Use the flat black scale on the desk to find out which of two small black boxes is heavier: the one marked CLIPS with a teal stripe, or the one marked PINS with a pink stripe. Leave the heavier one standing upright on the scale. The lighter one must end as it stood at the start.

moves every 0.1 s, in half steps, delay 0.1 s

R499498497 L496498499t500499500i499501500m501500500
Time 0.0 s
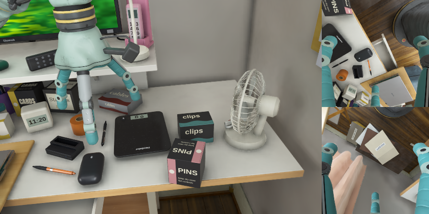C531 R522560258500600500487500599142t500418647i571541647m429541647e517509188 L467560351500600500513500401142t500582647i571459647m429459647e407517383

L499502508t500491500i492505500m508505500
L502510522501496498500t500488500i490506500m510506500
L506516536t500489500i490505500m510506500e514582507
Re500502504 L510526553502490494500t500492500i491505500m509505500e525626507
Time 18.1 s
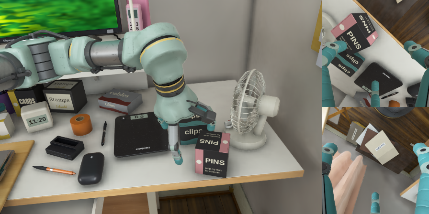C531 R522560258500600500487500599142t500418647i571541647m429541647e517509189 L508593373517596521474525407114t500565647i557467647m444467647e431544381

hold
L519496507
L541494515503498499500
L569494528507498498500
L584492533510498497500
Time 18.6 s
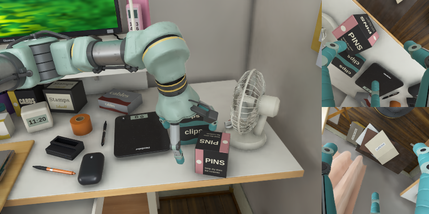C531 R522560258500600500487500599142t500418647i571541647m429541647e517509189 L509593373517596521473525407114t500565647i557467647m444467647e433545381

L580492532510498497500e570500479
L567492527508500496500e560492482
L541492517505500498500e538490489
hold
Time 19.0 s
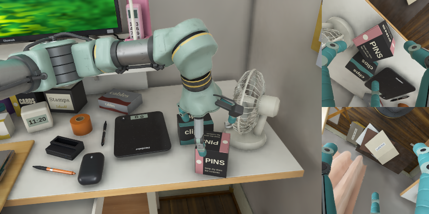C531 R522560258500600500487500599142t500418647i571541647m429541647e517509189 L522593379517595525475529408114t500565647i557467647m444467647e443545378

hold
hold
hold
hold
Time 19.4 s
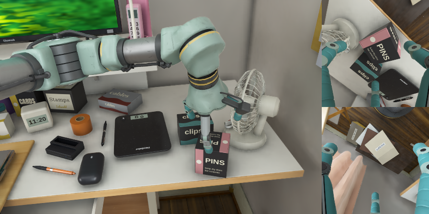C531 R522560258500600500487500599142t500418647i571541647m429541647e517509189 L525592380518595526475530408114t500565647i557467647m444467647e445544377

L500518496t500488500i493504500m506504500
L498542495t500485500i490506500m510506500
L498572495i490506500m510506500
L497586497t500496500i490506500m510506500
L499582497t500499500i491505500m509505500
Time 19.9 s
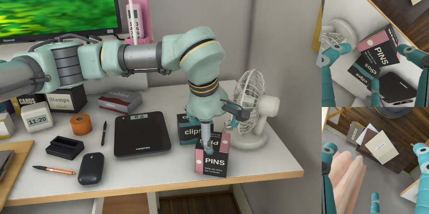C531 R522560258500600500487500599142t500418647i571541647m429541647e517509189 L525598380518595527475530408092t500552647i548472647m452472647e445547377

L499566497t500498500i496502500m504502500
L497544497t500494500i500501500m500499500
Lt500502500i495504501m505502500
Lt500498499i487510500m512506498
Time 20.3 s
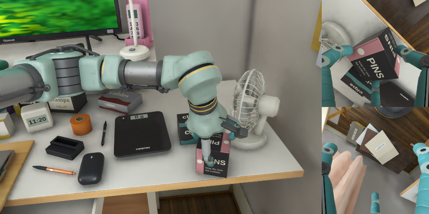C531 R521559258500600500487500599142t500418647i571541647m429541647e517509189 L526607379521594527475532409086t500549647i546471645m456475647e444551376

Lt500491498i477517498m520511496
Lt500485498i472519497m523513495
hold
Lt500493499
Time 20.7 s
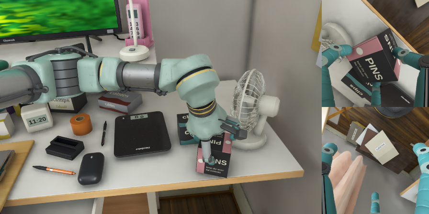C531 R522560258500600500487500599142t500418647i571541647m429541647e517510189 L526607380523593528476533409080t500543646i547472644m459479646e444552376

L492526499
Lt500494499i473516497m521509495
Li474516498m521509496
Lt500495499m520509496
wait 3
Lm521509496
Lt500494499
hold
hold
L492512499t500497500i486508501m511505499
L492500499t500501500i500500501m500500501
L492492499t500502500i501500500m499499500
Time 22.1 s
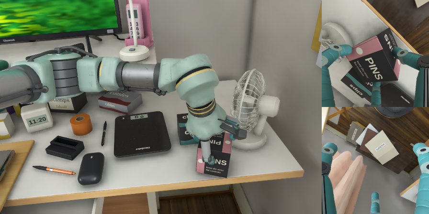C531 R522560258500600500487500599142t500418647i571541647m429541647e517509189 L526607380523593528476533409079t500542646i547472644m459479646e444552377

L494488500t500503500i502499500m498499500
L496488500t500504500i502499500m496498499
L496488499t500511500i506497501m493495500
L497488497t500518501i514493502m487490500
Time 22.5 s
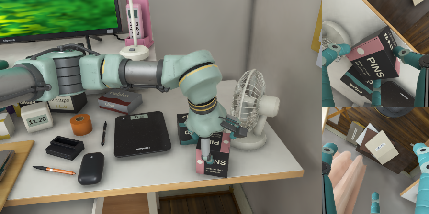C531 R522560259500600500487500599142t500418647i571541647m429541647e517509189 L525606380519594527475531408085t500545646i549471644m456478647e444550377

Lt500517501i511494502
L497492497i504498501
Li497502501m497497500
Li495503501
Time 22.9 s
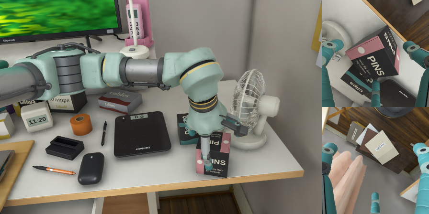C531 R522560258500600500487500599142t500418647i571541647m429541647e517509189 L525605380518595527475531408116t500564647i561465646m444469647e445550377

Li497502500m500499500
hold
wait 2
L503510499
L506522500
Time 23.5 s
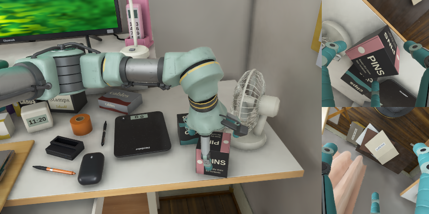C531 R522560258500600500487500599142t500418647i571541647m429541647e517509189 L525605380518595526475530408114t500565647i557467646m444467647e445550377

L504532500
L503530499
L499520497
L499510497
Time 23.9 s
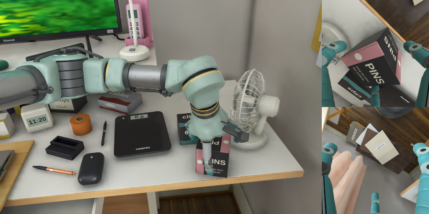C531 R522560258500600500487500599142t500418647i571541647m429541647e517509189 L526610380518595526475530408114t500565647i557467646m444467647e446552376

hold
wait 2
Lt500497500i496502500m503502500
Lt500489500i489506500m510506500
Li489506500m510506500
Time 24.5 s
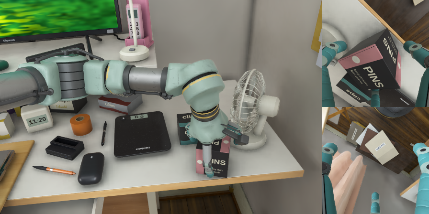C531 R522560258500600500487500599142t500418647i571541647m429541647e517509189 L526611380518595526475530408114t500565647i557467646m444467647e446552376

Lt500492500i489506500m510506500
Lt500496500i495503501m510506500
Lt500496500i501500500m500499500
Lt500495500i501499500
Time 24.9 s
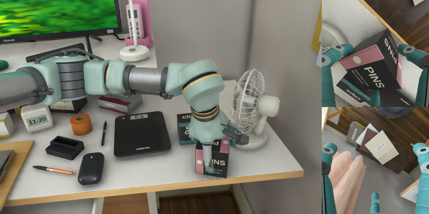C531 R522560258500600500487500599142t500418647i571541647m429541647e517509189 L526611380518595526475530408091t500554647i547473646m453474647e446552376

Lt500493500
Lt500502500i494502500m506503500
Lt500498499i486507499m514508499
Lt500492499i479511498m521512497
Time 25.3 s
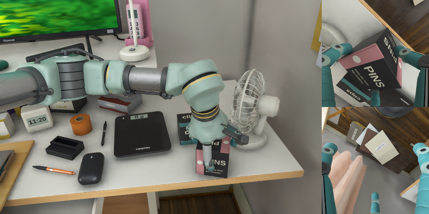C531 R522560258500600500487500599142t500418647i571541647m429541647e517509189 L526611380518595527475530408088t500548647i548473647m453473647e446552376

Lt500489498i478511497m522512496
Lm521510496
hold
Lm522508497
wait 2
Li478508497
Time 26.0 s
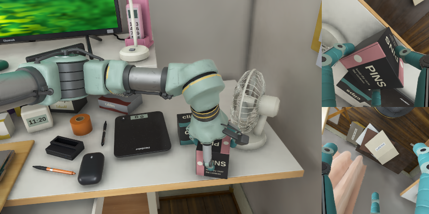C531 R522560258500600500487500599142t500418647i571541647m429541647e517509189 L526611380518595526475530408083t500547646i546477647m456477647e446552376

hold
L497498501
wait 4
L499490497
L499480497
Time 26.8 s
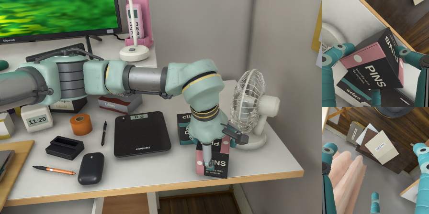C531 R522560258500600500487500599142t500418647i571541647m429541647e517509189 L526611380518595527475531408083t500547646i546477647m456477647e446552376

L499462497
L499448497t500491499i477507497m522508496
L499442497
L499446497
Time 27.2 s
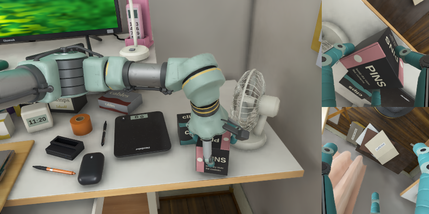C531 R522560259500600500487500599142t500418647i571541647m429541647e517509189 L526607380518595526475530408083t500547646i546476647m456477647e446551376

L497462497
hold
hold
hold
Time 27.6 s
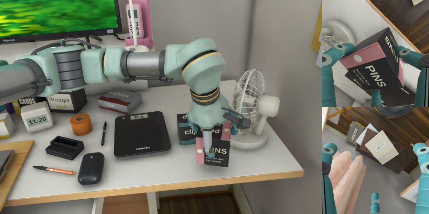C531 R522560258500600500487500599142t500418647i571541647m429541647e517509189 L526601380518595526475530408083t500547646i546476647m455477647e446548377

Lm522507496
hold
L485494499500496500500
L461496501500492500500
L427496507500486500500i477507496
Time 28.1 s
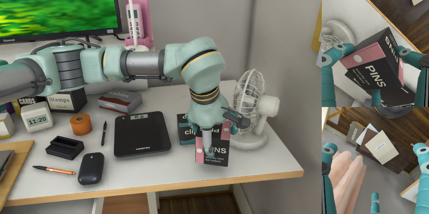C531 R522560258500600500487500599142t500418647i571541647m429541647e517509189 L525601380518595527476530408083t500547646i546476647m456477647e446547377

L394496510500480500500
L369494520500472500500
L358494531500466500500i477506497
L361494547500462500500m523507496
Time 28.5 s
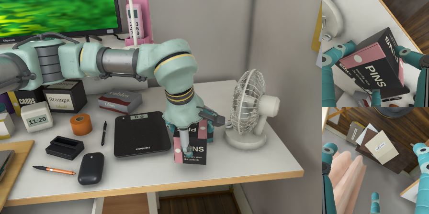C531 R522560258500600500487500599142t500418647i571541647m429541647e517509189 L509601383515595529486530406083t500547646i546476647m455477647e434545381

L368496564500462500500
L380496581500464500500
L392496596500466500500
L409502596500474500500
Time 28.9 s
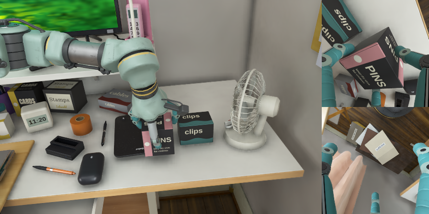C531 R522560258500600500487500599142t500418647i571541647m429541647e517509188 L488601393509595531506530405083t500547646i546476647m455477647e416537384

L426516584
L450528560m523506496
L471530532
L487524512502498501500
